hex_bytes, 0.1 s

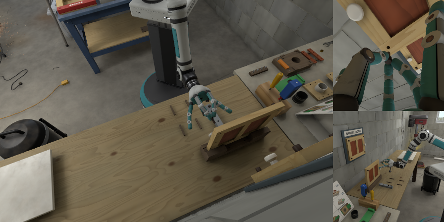R 137 638 340, 35 2 -93, 0 -100 -2, 10, tips 0 -13 146, 97 -31 142, 8 10 146, -7 11 146, -90 -30 145. Base. Camera 906, -6 86 50, 100 7 0

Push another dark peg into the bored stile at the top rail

8037F18337E58017F9FFF800800800800800800800800800800800800800800800800800800
